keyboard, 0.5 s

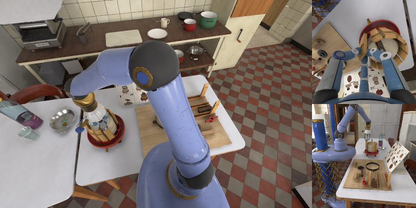R -255 583 292, 4 100 -5, -64 7 76, 5, tips 0 -14 147, 7 5 144, -7 5 144. Base. Head -13 54. Camera 832, 0 81 58, 100 0 0

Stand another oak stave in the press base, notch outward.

> a7 f20 w5 x5
